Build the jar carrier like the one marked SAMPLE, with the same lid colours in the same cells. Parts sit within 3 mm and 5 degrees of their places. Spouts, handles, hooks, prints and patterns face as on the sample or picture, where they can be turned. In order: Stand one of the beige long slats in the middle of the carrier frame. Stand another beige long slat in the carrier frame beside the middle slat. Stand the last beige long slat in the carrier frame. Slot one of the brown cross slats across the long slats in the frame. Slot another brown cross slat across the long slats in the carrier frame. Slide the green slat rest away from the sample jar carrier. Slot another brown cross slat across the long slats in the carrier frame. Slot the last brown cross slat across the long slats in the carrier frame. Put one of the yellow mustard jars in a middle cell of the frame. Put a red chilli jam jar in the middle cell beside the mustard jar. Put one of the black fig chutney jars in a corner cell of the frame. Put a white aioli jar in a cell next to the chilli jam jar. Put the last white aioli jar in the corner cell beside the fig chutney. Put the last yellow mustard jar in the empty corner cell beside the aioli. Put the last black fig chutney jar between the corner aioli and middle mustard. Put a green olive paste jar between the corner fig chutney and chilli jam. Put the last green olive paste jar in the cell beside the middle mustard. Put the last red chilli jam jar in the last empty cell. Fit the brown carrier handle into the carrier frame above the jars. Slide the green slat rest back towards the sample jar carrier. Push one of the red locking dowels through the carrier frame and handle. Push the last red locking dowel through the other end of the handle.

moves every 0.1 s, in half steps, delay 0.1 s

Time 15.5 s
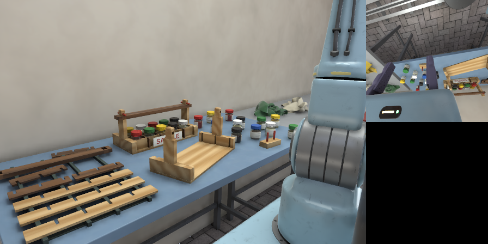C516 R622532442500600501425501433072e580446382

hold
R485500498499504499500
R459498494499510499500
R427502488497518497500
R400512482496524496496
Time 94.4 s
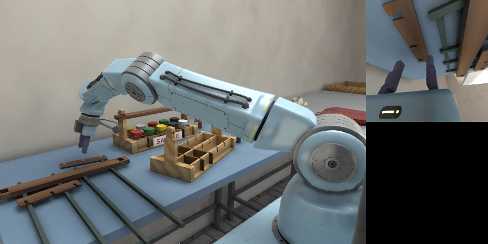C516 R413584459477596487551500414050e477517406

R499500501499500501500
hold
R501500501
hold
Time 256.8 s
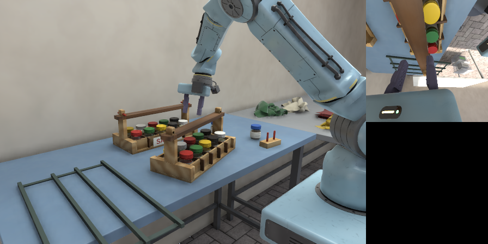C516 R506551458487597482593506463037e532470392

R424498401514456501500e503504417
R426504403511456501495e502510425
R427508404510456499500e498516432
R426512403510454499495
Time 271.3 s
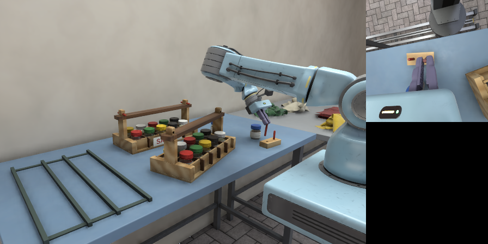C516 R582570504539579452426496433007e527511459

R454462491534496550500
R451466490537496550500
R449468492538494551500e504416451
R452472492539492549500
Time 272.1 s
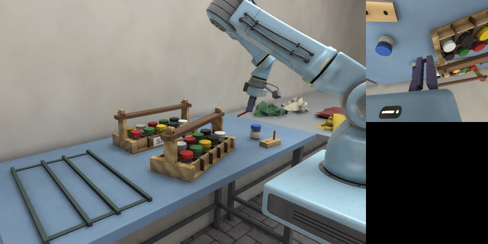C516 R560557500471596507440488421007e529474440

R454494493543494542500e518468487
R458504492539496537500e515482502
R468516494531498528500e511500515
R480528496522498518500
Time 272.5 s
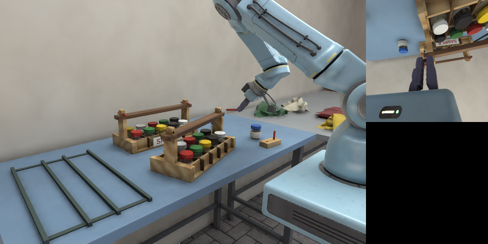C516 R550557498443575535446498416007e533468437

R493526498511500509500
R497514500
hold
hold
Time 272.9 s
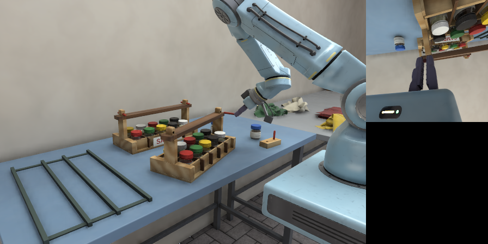C516 R549561497440570538446500416007e533470440

R500500500
R499500501
R494500503
R490500504501498501500
R488500505
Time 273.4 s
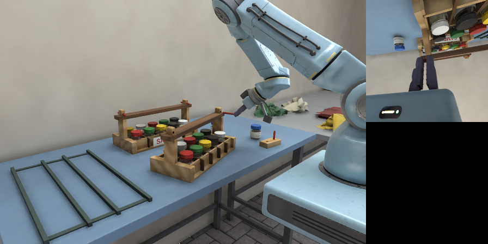C516 R548561498440570538446500416007e533470440

R490500507
R491500505
R491500505
R490500507
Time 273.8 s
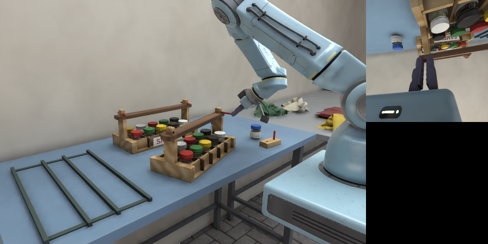C516 R546561499440570538446500416007e532470439

R490500507
R490500507
R491500505e490506495
R491500505
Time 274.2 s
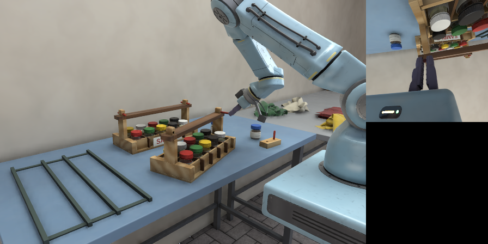C516 R544560501440570538446500416007e532470439

R490500507
R490500507
R491500505
R491500505
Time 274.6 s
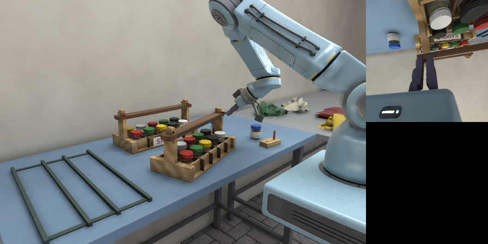C516 R541560502440570538446500416007e530471438

R490500507
R490498507
R490498507
R491500505
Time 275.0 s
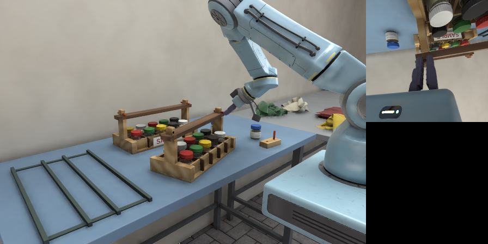C516 R539560503440570538446500416007e530472437

R491500505
R490500507
R491500505
hold
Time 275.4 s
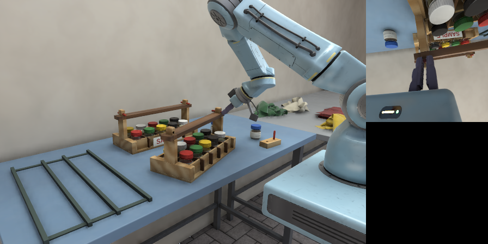C516 R537560504440570538446500416007e530472437

hold
R500500500500500500510
R500500500500500500509
hold
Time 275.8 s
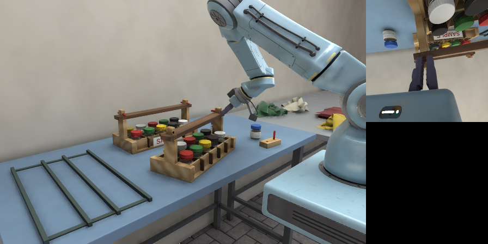C516 R537560505440570538446500416014e529472437

hold
hold
R500500497
R499498496
R506488492e499494490
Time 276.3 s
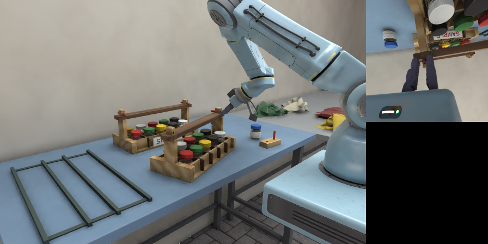C516 R537560504440570538446500416016e529472437

R519476485
R528472486499500493500
R533476495495500483500
R542490505489498470500
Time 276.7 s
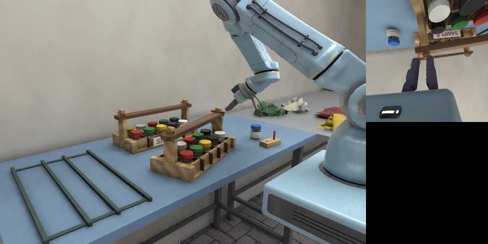C516 R543555502444574537446502416016e531468433

R559504509484496452500e471528489
R570514512480496442500e459552497
R573520512478494439500e459566508
R576524512475494439500e462576521
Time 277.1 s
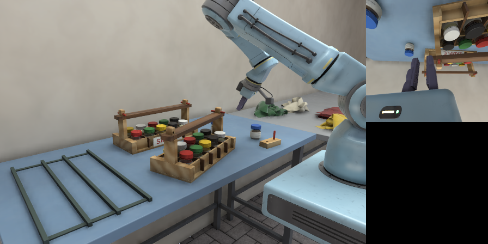C516 R557557504477594524452510413016e524477433

R576526512475494439500e466584528
R577528511472494439500e471592534
R577528511470494440500e480602540
R575528511469494442500
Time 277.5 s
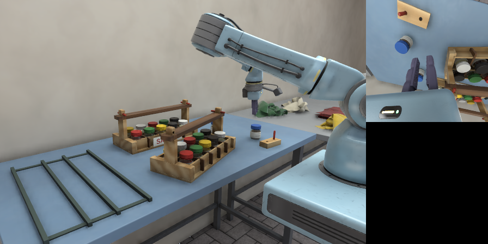C516 R571562506515599506460512409016e519491438

R575530511467494443500
R569530511469496447500
R565532509470496452500
R549532507475496463500
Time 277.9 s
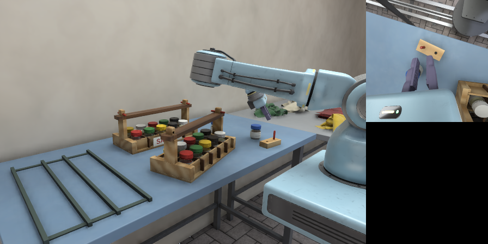C516 R589570509558580483468504405016e518519449

R531530504484498477500
R517520501491500487500
hold
R501502501
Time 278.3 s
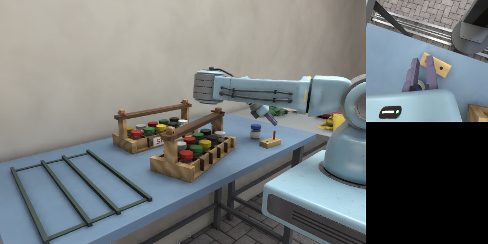C516 R593574510567571477468500405016e519528451

hold
R500500500
hold
hold
R499500499
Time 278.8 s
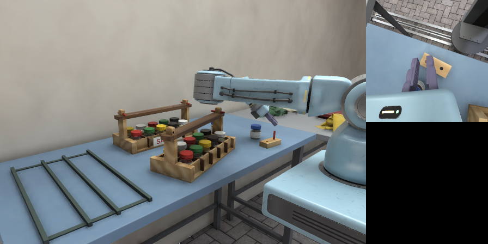C516 R594574510567571478468500405016e519528452

hold
hold
hold
R501518501
R501534501
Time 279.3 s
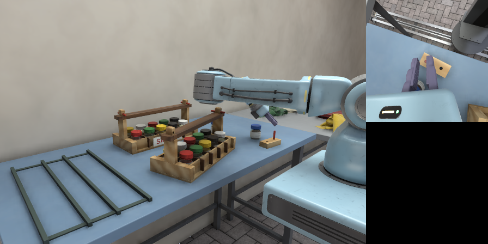C516 R593574510567571478468500405016e519528451

R501538501
R500530503
R501522504e504518504
R501516504e504516504
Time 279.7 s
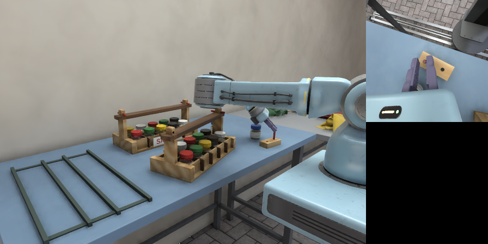C516 R594581510567571478468500405016e520532452

R500506503
hold
R500500500
hold
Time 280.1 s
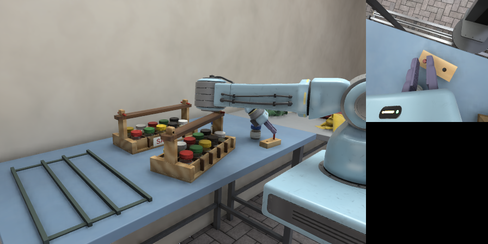C516 R594583511567571478468500405016e520534453

hold
hold
hold
R501502501
hold
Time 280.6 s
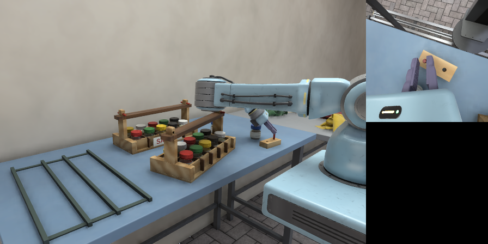C516 R594583511567571478468500405016e520534453

hold
hold
R499500501500500500484
hold
R500500500
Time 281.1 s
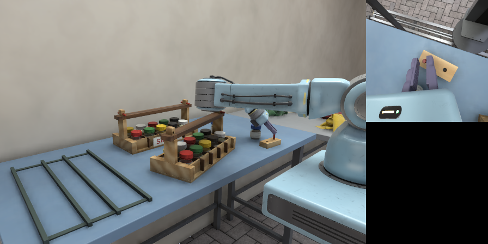C516 R594583511567571478468500405014e520534453

hold
hold
hold
R500490500
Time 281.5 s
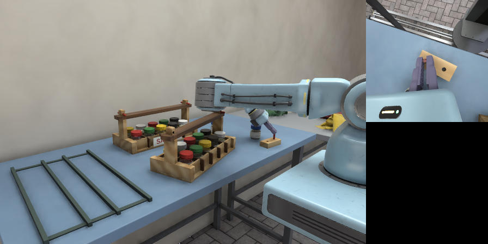C516 R594583511567571478468500405006e520534453

R500476500
R500464500
R500460500
R500450500
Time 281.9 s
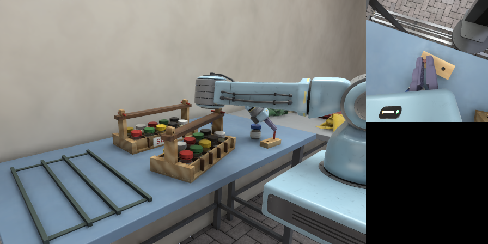C516 R594579511567571478468500405006e520531453

R500434500
R492426497496496501500
R476428489490490504500
R453438478477480507500
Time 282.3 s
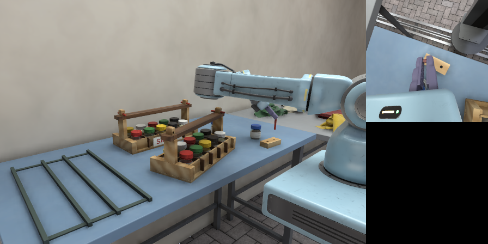C516 R593565511566571478470498405006e519522452

R430450464464468511500e474456451
R414462459457460515500
R409470456457458518500
R406478456455456519500
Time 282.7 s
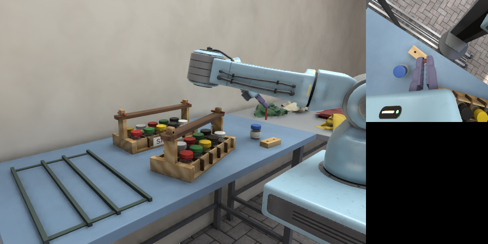C516 R579554504566571476493474404006e514512441

R405482454454456517500
R407484454455458519500
R409486456455460519500
R406488456455458519500
